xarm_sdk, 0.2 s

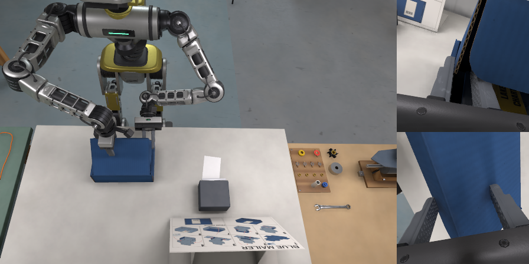R 463 -24 164, -1 0 -100, 100 0 -1, 68. L 442 110 111, 98 6 -20, 7 -100 6, 22. Base. Camera 944 202 1176, -47 10 -88, 3 100 9
right.set_servo_cartesian([462.7, -24.3, 164.2, -179.7, -0.2, 89.9])
right.set_gripper_position(525)
left.set_servo_cartesian([442.5, 109.9, 111.0, 163.4, -77.9, 20.2])
left.set_gripper_position(171)
base.move(0.0, 0.0, 0.0)

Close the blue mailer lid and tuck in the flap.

right.set_servo_cartesian([463.1, -24.4, 163.3, -179.7, -0.2, 89.9])
right.set_gripper_position(519)
left.set_servo_cartesian([424.2, 114.3, 116.8, 167.9, -77.4, 15.1])
left.set_gripper_position(180)
